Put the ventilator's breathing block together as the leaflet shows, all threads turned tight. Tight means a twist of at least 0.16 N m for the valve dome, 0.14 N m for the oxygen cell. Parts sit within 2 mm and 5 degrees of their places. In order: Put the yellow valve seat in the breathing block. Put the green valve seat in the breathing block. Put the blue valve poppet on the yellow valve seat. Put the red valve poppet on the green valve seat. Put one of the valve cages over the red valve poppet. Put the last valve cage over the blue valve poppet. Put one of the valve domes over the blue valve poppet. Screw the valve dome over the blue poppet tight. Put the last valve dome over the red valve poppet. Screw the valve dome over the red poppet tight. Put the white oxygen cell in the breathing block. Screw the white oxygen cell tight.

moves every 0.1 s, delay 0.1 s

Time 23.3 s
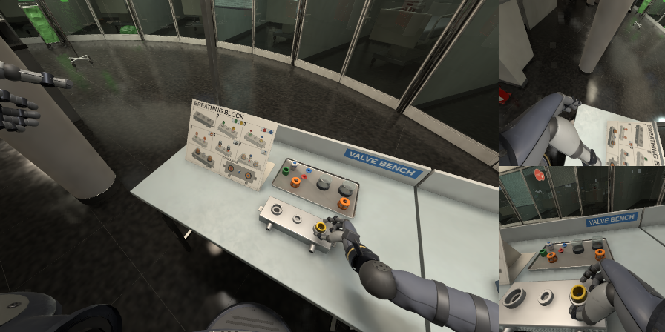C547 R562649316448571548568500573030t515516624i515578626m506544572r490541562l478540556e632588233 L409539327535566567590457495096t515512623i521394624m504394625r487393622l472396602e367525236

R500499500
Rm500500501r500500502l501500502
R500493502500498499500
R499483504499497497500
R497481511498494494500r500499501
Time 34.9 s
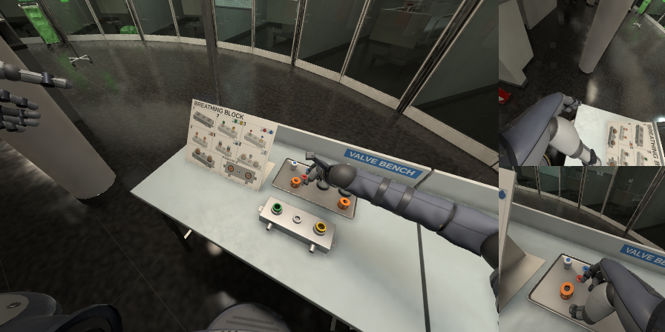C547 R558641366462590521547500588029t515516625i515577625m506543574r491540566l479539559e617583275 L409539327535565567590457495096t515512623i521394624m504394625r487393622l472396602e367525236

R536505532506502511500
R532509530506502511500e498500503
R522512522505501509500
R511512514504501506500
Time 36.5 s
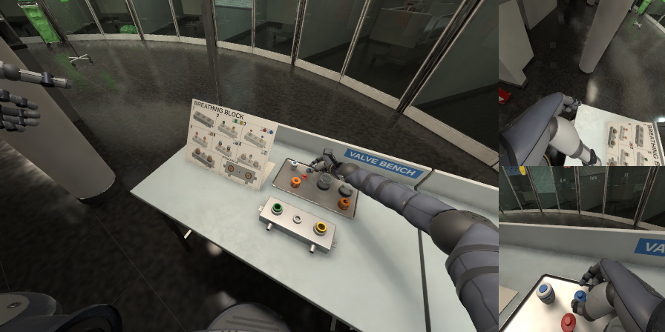C547 R571659393445577531549500587013t515526625i515567625m506543574r490540566l478539559e603589285 L409539327535566567590457495096t515512623i521394624m504394625r487393622l472396602e368525236

Rt500505499i500495499l501500500
Rt500502500i500499500l501500500
Rt500504499i500496499
Rt500502500i500498500
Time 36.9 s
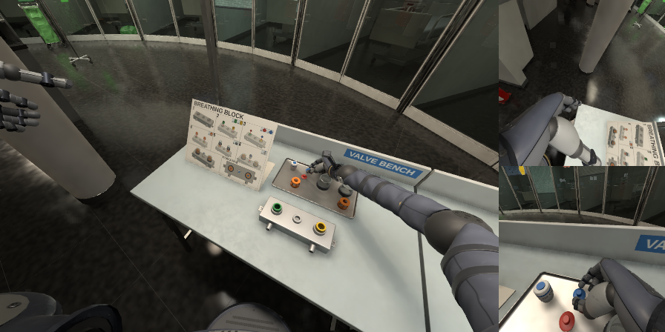C547 R571660393445577531550500587009t515529624i516564625m506543574r490540566l479539559e602590286 L409539327535566567590457495096t515512623i521394624m504394625r487393622l472396602e367525236

Rt500504500i500497500
Ri500498501
Rt500503500i500497500
Rt499503500i500496500
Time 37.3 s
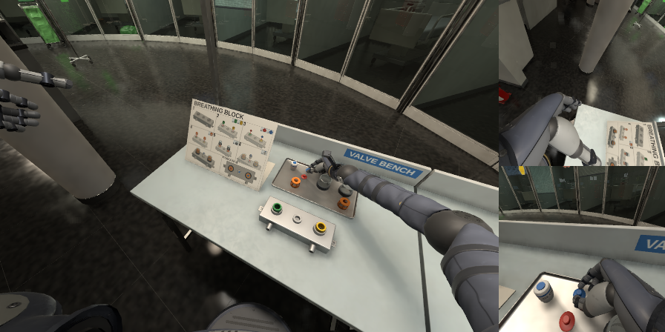C547 R571660393445578531550500587004t515533624i516561625m506543574r490540566l479539559e602590286 L409539327535566567590457495096t515512623i521394624m504394625r487393622l472396602e367525236

Rt499504500i500495500
Rt500499500i499500500
Rt501503499i501496499
Rt501507497i501492496m500500497r500500497l500500498
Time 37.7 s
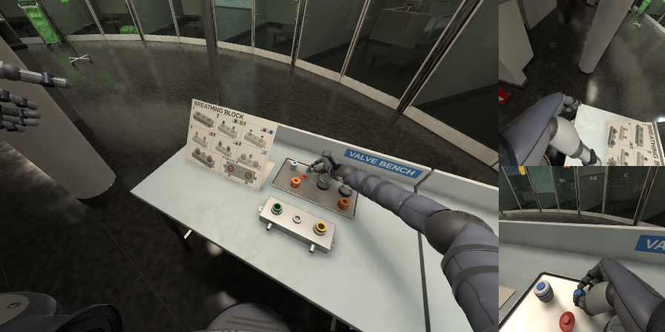C547 R571659393445578531550500587003t515534624i516559626m506543574r490540566l479539559e602590286 L409539327535566567590457495096t515512623i521394624m504394625r487393622l472396602e368525236

Rt501511496i502490496
R500498500i502490496m500500497l501500497
R500488500m500500497r500500497
R500476497500501501500m500500497l501501498
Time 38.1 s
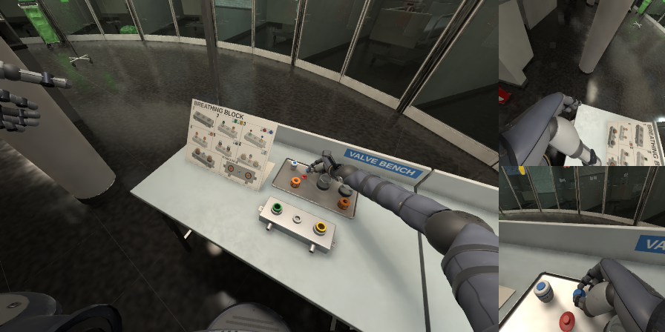C547 R571659393445578531550500587002t516534624i516559625m506544571r490540563l479539557e603590286 L409539327535566567590457495096t515512623i521394624m504394625r487393622l472396602e367525236

R498469484500502501500m500500497r500500497l500500498
R497468470500503500500e532496471
R497475458500503500500m500500497r500500497l500500498e532498465
R496483451500503500500e529501461
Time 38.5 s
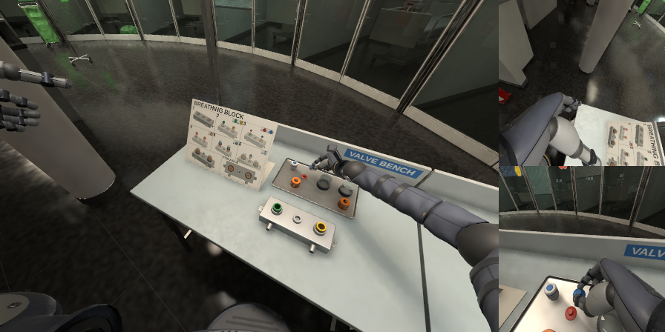C547 R571646384446577533553500585002t516534624i516559625m506544568r491540560l479539555e612588278 L409539327535566567590457495096t515512623i521394624m504394625r487393622l472396602e367525236

R495490449500504500500e524503461
R494492449500504501500m500500497r499501498l500501498e521501463
R494494448500503501500e519498464
R495494447500503500500e517496465
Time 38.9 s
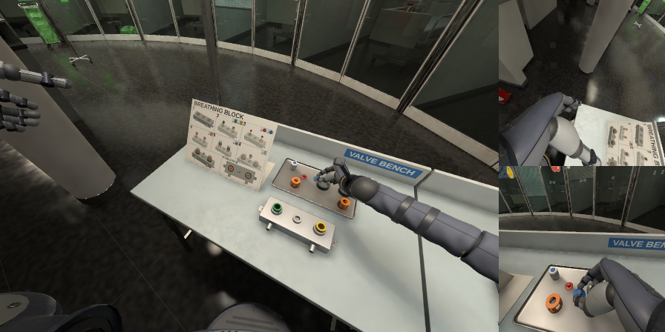C547 R569640360449577538558500581002t516534624i516559625m506544564r490540557l479541552e625588257 L409539327535566567590457495096t515512623i521394624m504394625r487393622l472396602e367525236

R495494447499504500500m500501498r500501499l500501499e515494467
R494494447499504501500e513492469
R494495448499503501500e512490470
R494495448499503500500r500502499e511488472
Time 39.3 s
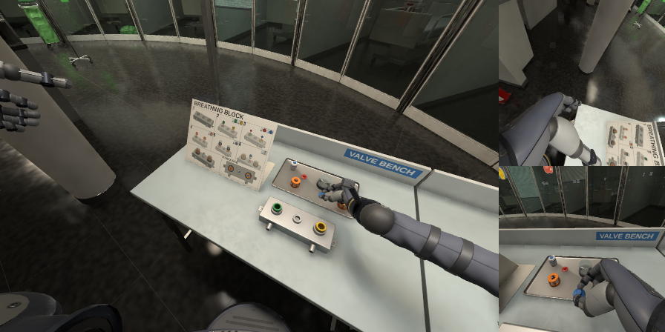C547 R567637337451577541563500577003t516534624i516559625m506545562r490541556l478542551e631585243 L409539327535566567590457495096t515512623i521394624m504394625r487393622l472396602e367525236

R495498449499503500500
R495502453500503500500
R496508467500503501500
R498512483
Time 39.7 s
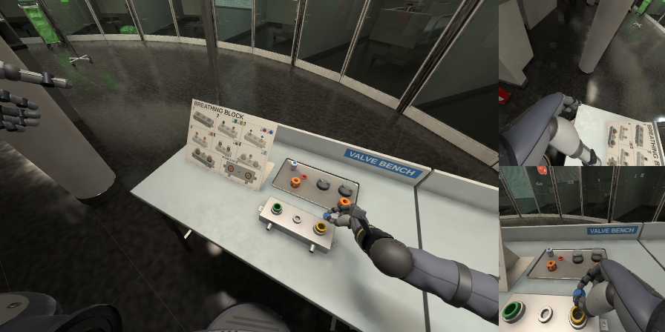C547 R565637319453577543567499574003t516534624i516559625m506545562r490543556l478542551e634581235 L409539327535566567590457495096t515512623i521394624m504394625r487393622l472396602e367525236

R499509494499501500500
hold
hold
hold
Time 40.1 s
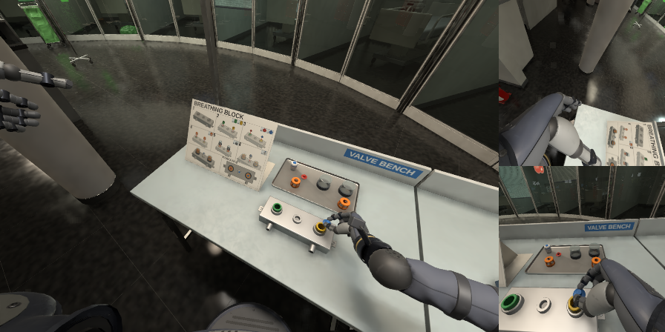C547 R565640317453577543568500573003t516534624i516559625m506545562r490543556l478542551e634582233 L409539327535566567590457495096t515512623i521394624m504394625r487393622l472396602e367525236

R500500499
hold
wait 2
R499501500
R497502500
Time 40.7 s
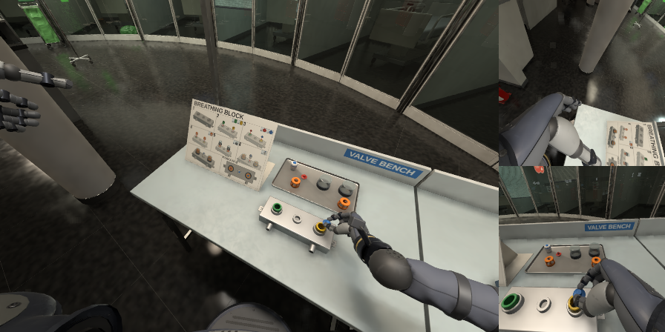C547 R565640316453577543568500573003t516534624i516559625m506545562r490543556l478542551e634582233 L409539327535566567590457495096t515512623i521394624m504394625r487393622l472396602e367525236

R496502500
R496502499
R496503499
R496503499
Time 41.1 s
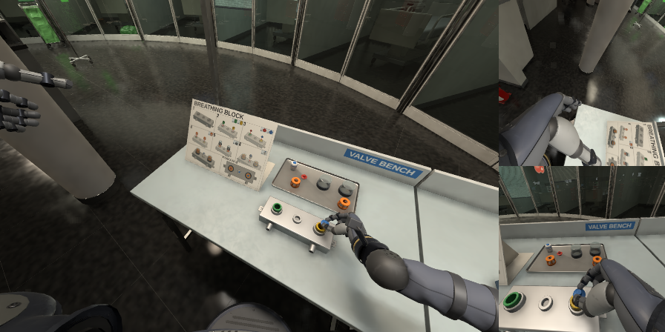C547 R563640316453577543568500573003t516534624i516559625m506545562r490543556l478542551e633584234 L409539327535566567590457495096t515512623i521394624m504394625r487393622l472396602e367525236

R497504500
R498504500
R499505500
R500505500
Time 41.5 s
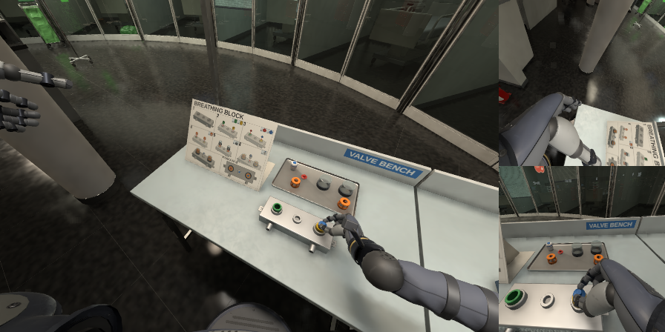C547 R562642316453577543568500573003t516534624i516559625m506545562r490543556l478542551e632586234 L409539327535566567590457495096t515512623i521394624m504394625r487393622l472396602e367525236

R500505500
R500505499
hold
R500502500
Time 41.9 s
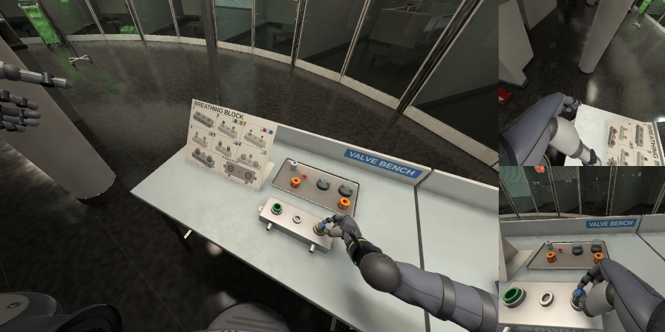C547 R562644316453577543568500573003t516534624i516559625m506545562r490543556l478542551e632587234 L409539327535566567590457495096t515512623i521394624m504394625r487393622l472396602e367525236

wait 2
Rt500510497
Rt500506499i500493498m500500502r500499502l500500501
Rt499499500i499501499m500499504r500498507l501498505
Rt499494500i499506500m500499510r500498506
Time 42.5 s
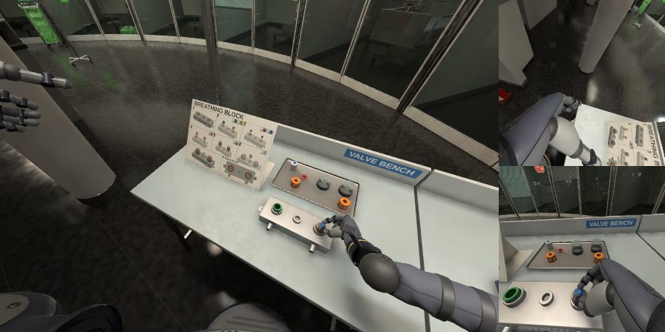C547 R562644316453577543568500573003t516534624i516560625m506545563r490542557l478542552e632587234 L409539327535565567590457495096t515512623i521394624m504394625r487393622l472396602e367525236

Rt499493500i499507500m500499506l501498506
Rt499492501i499507501m500500504r500500502l500499504
Rt499495501i499502501m500500502r500500502
R500499500t500499500m500500502r500500502l500500502
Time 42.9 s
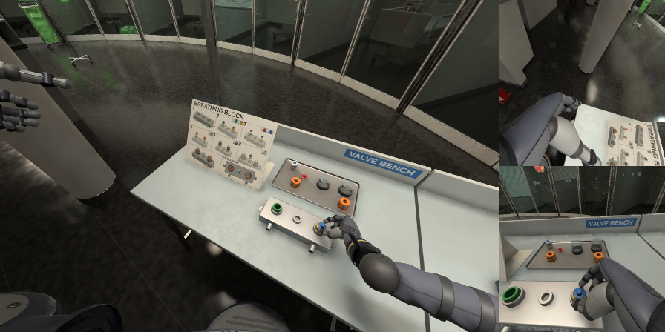C547 R562645316453577543568500573013t515527624i515567625m507543570r490541563l479539558e632587234 L409539327535566567590457495096t515512623i521394624m504394625r487393622l472396602e367525236

Rt500501500i500499500m500500502r500500502
R500498500m500500502r500500502
R500497501m500500502
R500489503500502500500
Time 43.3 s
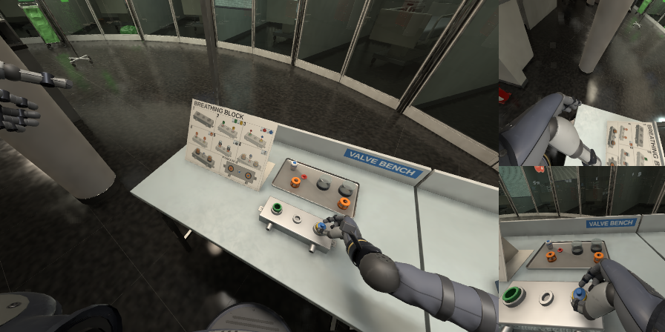C547 R562644316453577543568500573012t515527624i515566626m507543573r490541565l479539560e632587234 L409539327535566567590457495096t515512623i521394624m504394625r487393622l472396602e367525236

R499482508500505500500
R497484523500510500500e490514523
R496492539500515500500e480527536
R494500549500516500500e472532542
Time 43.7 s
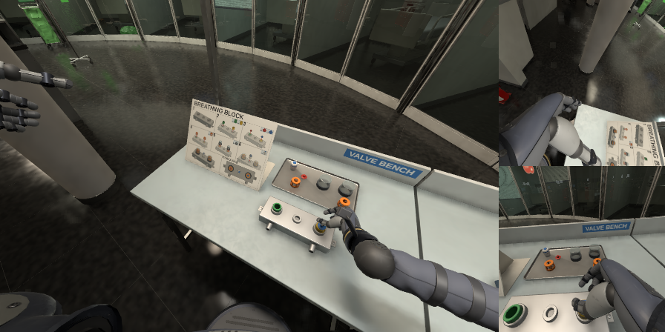C547 R561638326460577550578500563012t515528624i515566626m507543574r490541566l479539560e627593243 L409539327535565567590457495096t515512623i521394624m504394625r487393622l472396602e367525236

R494505553500516500500
R495507553500517500500
R495508552500517500500e460522542
R494508552500516500500e459515542
